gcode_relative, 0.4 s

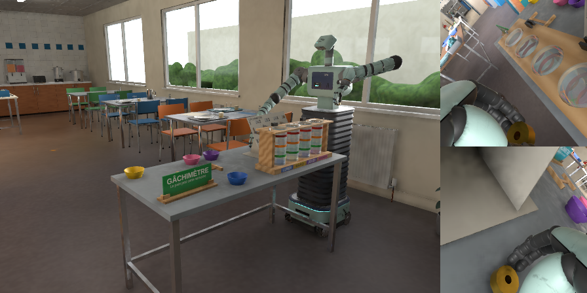R 595 -215 15, 0 1 -100, 93 38 0, 46, tips 12 10 104, 17 69 105, 3 69 105. L 408 344 372, 0 0 -100, -100 -1 0, 21, tips 13 -22 105, 18 -55 105, 3 -56 105. Base. Camera 2283 1471 621, -61 -75 -25, -78 63 -1

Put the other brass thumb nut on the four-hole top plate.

T1 G91 G1 X0.6 Y0.0 Z-0.2 A0.0 B0.0 C0.0 S43.7
T1 M100 (thumb) 0.8 3.0 0.1
T1 M100 (index) 0.7 -3.1 0.1
T1 M100 (middle) 0.0 -1.8 0.0
T2 G91 G1 X0.0 Y0.0 Z0.0 A0.0 B0.0 C0.0 S6.1
